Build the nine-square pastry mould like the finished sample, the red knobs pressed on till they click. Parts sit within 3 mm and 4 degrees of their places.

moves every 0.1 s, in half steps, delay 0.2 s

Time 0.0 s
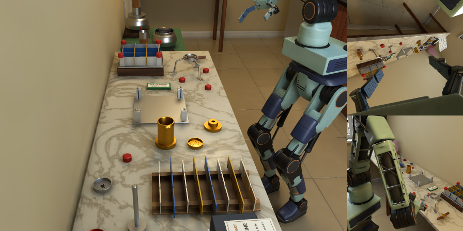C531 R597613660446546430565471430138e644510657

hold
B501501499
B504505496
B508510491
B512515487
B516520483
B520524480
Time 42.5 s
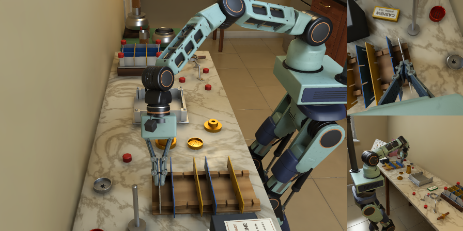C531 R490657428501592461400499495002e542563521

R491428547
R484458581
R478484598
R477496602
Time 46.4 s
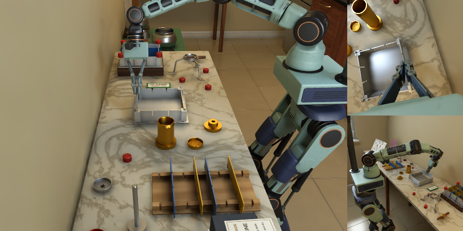C531 R464652545501592461400499495002e547563587

R498536499
R500522500
R500510500
hold
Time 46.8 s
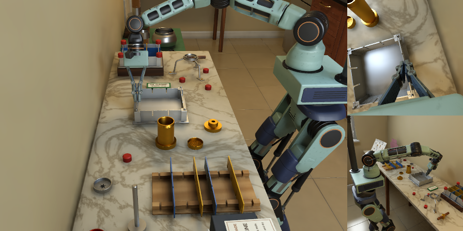C531 R464660545501592461400499495002e545567587

hold
R500500500500500500516
hold
hold
hold
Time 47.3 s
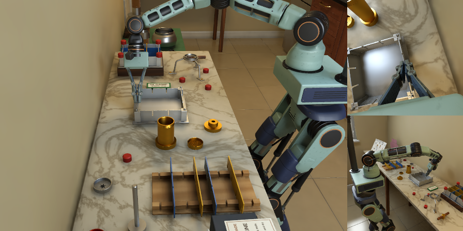C531 R464660545501592461400499495005e545567587

hold
hold
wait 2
R500478500
R501450498
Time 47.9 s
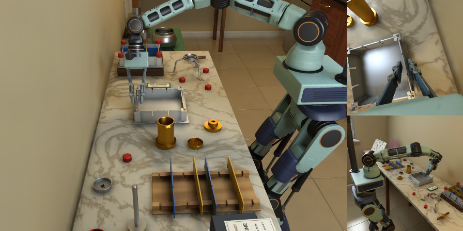C531 R464660545501592461400499495022e545567587

R505422489
R514414476
R526426450
R538448427
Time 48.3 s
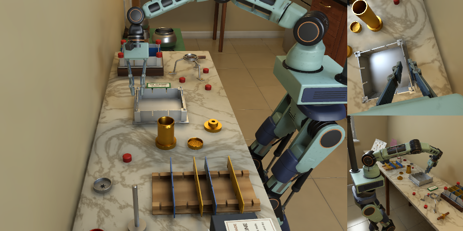C531 R465648543501592461400499495022e547561587

R546472411502500501500e518450486
R550486407
R551496405
R551500405
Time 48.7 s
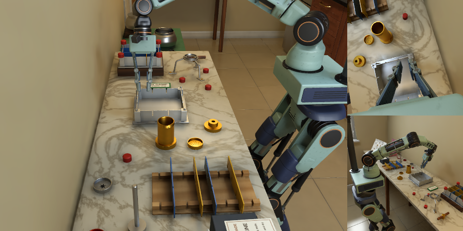C531 R474638527500593462400498495022e551548585

R551500405
R549500406501500498500
R550500404
R550500407
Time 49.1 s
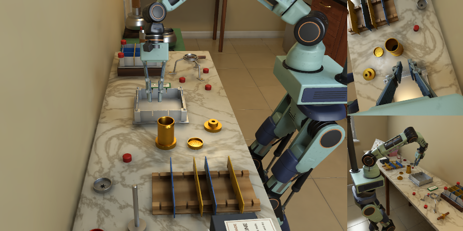C531 R485638506500593462400498495022e553541578

R550500408
R550500407
R549500406500500500500
R551500405e498490444
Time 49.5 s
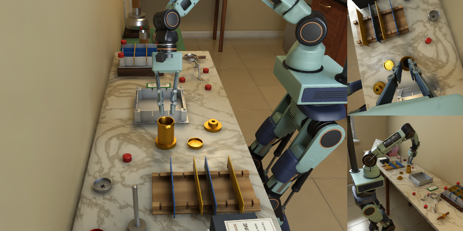C531 R496638486501593463400499495022e553535568

R551500405e498492444
R549500406500500500500e499492440
R550498404e503494433
R549500406e505496432
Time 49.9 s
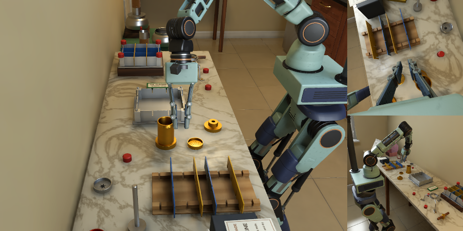C531 R509638462501593463400499495022e553532552

R550498404e505498432
R550502404502500501500e505502429
R546520411e502512430
R541536422e500520434
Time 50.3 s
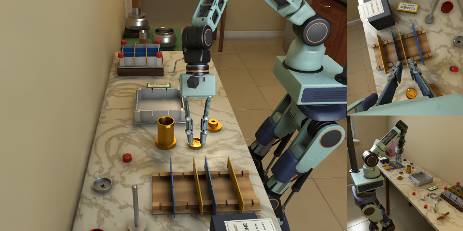C531 R520638442501593464400499495022e554532537

R526548448
R514550476
R503538493
R500522500
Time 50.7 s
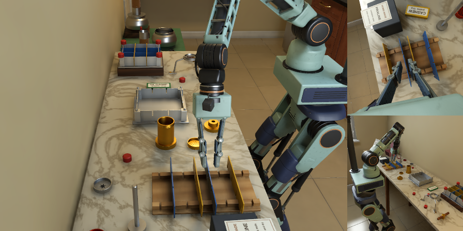C531 R526646430501593465400500495022e554536527

hold
hold
R500500500
hold
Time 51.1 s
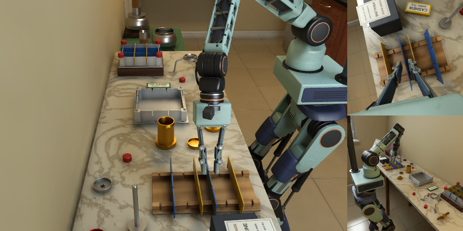C531 R526650430501593464400499495022e553538525

hold
R503518499500498500500
R504536497
R502542496
R500534500
R500524500
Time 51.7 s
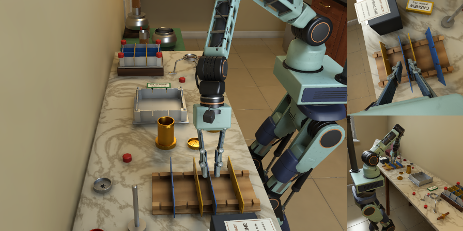C531 R527654430502593464400499494022e552540523

R500514500
hold
hold
R500500500500500500478
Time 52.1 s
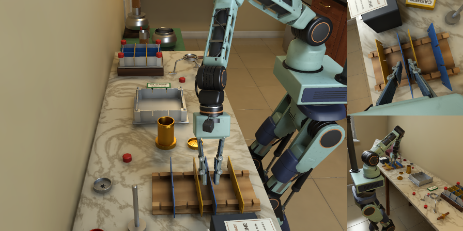C531 R527660429502593464400499494022e551543522

hold
hold
hold
hold
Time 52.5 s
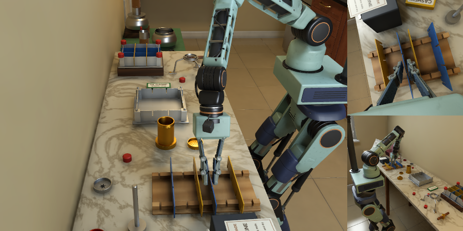C531 R527660429502593464400499494004e551543522

hold
hold
hold
R500476500
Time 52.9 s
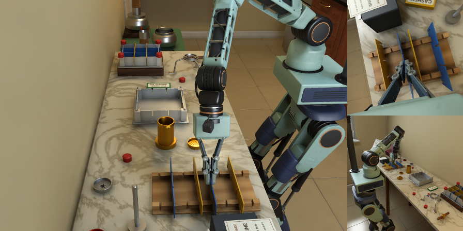C531 R527660429502593464400499494002e551543522

R501450503
R498422508
R496414518
R488432550
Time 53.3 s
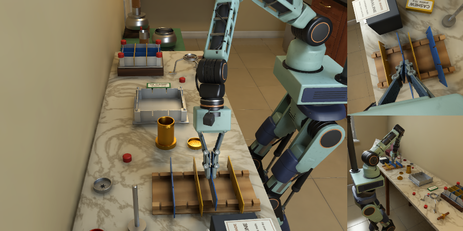C531 R527650430501593464400499494002e553538525

R481462584
R474486598
R471496604
R473502604
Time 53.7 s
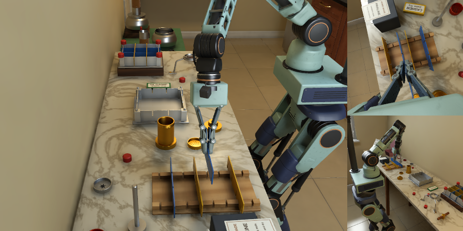C531 R523640442501593464400499494002e556531534

R473502604
R472500602e505498578
R471500604e507502579
R473502604
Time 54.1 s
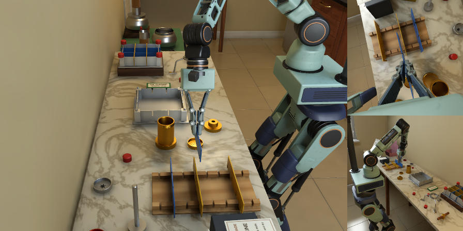C531 R516640467501593464400499494002e557528555

R474502603
R472500602
R472500602
R474500603
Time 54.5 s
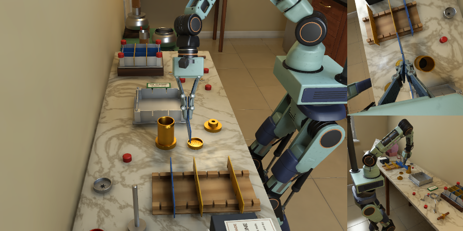C531 R510640490501593464400499494002e560529571

R474500603
R472500602
R472500602
R472500602
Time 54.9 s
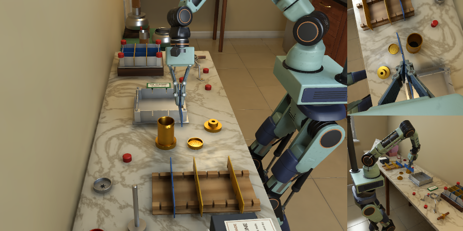C531 R505640510501593464400499494002e563530581

R472500602e516520550
R472502602e515524549
R475506595
R480516575
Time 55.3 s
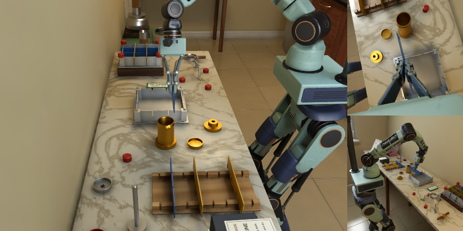C531 R499640532501593464400499494002e567534592

R486526549
R493526525
R497516507
hold
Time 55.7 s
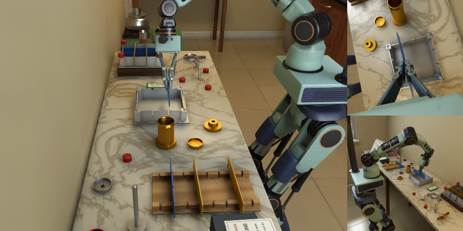C531 R494645546501593464400499494002e567540600

hold
hold
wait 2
R501518498
R499534497
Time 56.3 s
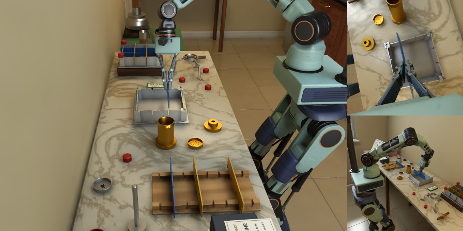C531 R494646546501593464400499494002e567540600

R499540497
R498536499
R500534500
R499530502
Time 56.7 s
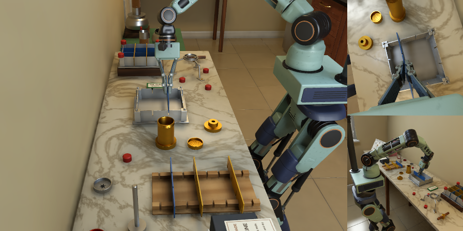C531 R494652546501593464400499494002e565543600

R500528500
R498524499
R500514500
hold
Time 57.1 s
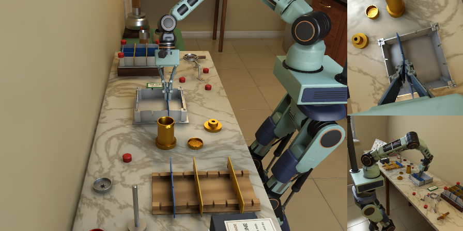C531 R494659546501593464400499494002e562547600

hold
R500502500501500498516
hold
R500502500500500500500
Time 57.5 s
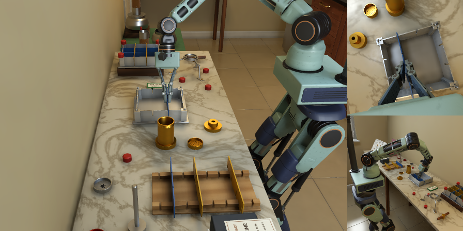C531 R494660546500593464400498495002e562547600

hold
hold
hold
R500476500
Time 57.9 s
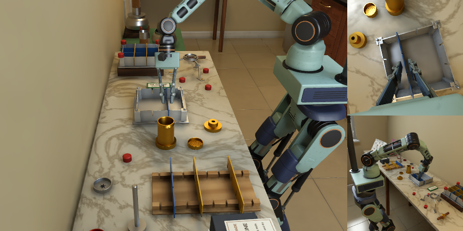C531 R494660546501593464400499495022e562548600

R499448497
R501422489
R500414476
R501424445e511462476
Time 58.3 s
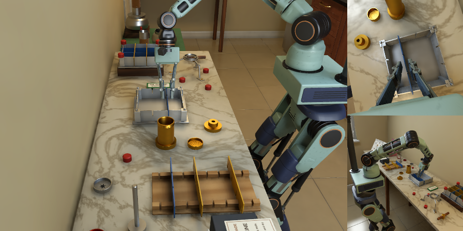C531 R494651545501594465400499495022e565542599

R503446418
R505470401
R505486396
R504496393
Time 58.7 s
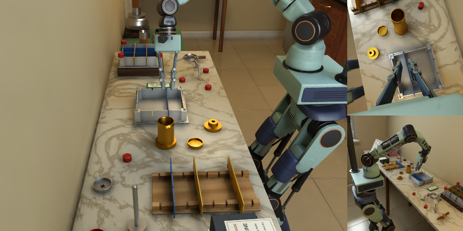C531 R495638529501594465400499495022e565535591

R503498391
R504500393497500501500
R504500393
R504500393
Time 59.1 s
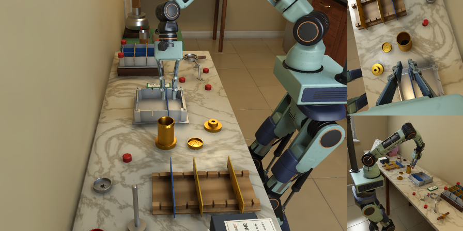C531 R496637506501593464400499495022e559534579

R504500392
R504500393
R504498393
R503500391497500501500e477520436
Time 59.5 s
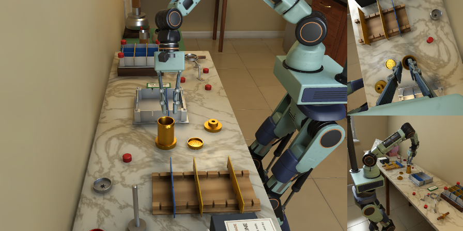C531 R497637483501593464400499494022e553535564

R504500393
R504500392
R504498393
R504500392
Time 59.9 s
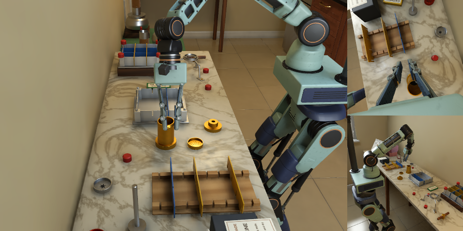C531 R498637459502593463400500494022e548539549

R504502393
R504518398497500501500
R502536410
R502548444
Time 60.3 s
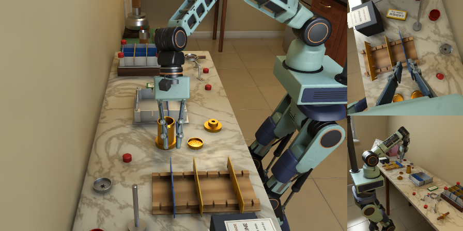C531 R499639436502593463400500494022e546546531

R501550474
R500536491
R498520499
R500508500
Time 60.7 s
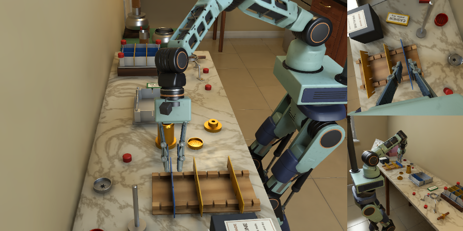C531 R500648428502593462400500494022e545553523

R499504502
hold
hold
hold
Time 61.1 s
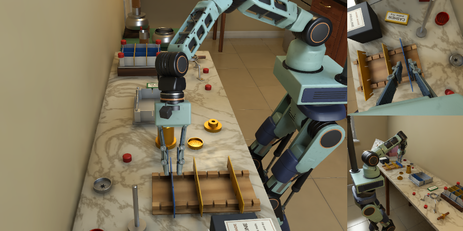C531 R500650428502592462400499494022e545554523

R499518502
R499538502
R499546502
R498540499
R500528500
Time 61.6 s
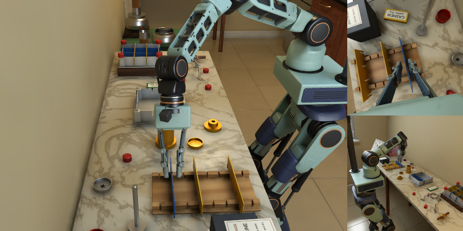C531 R499655428502592462400499494022e543557523

R500516500
hold
R500502500
R500500500500500500478
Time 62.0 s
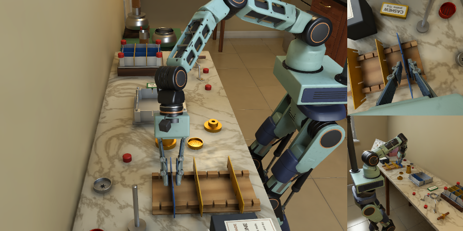C531 R499660428502592462400499494022e543559522

hold
hold
hold
hold
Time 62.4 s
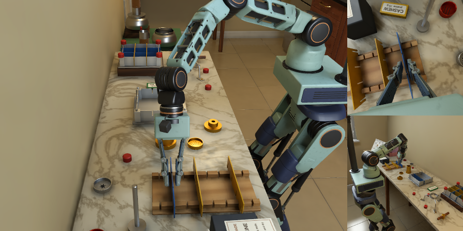C531 R499660428502592462400499494007e543560522

hold
hold
hold
R500474500
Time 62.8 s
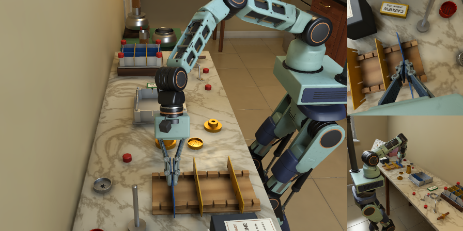C531 R499660428502592462400499494002e543560522

R500446500
R500416504e510460516
R499402511e513452524
R493406539e514446540
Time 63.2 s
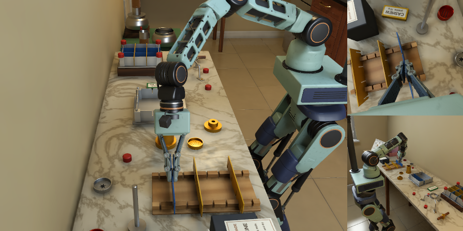C531 R499653429501592462400499494002e544554524

R491424566e512448559
R485450593e508458577
R485474603
R481492611
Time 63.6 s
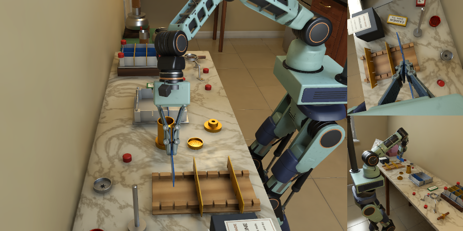C531 R498636436501592462400499494002e547545532

R481498611
R481500611
R482500609
R482500609
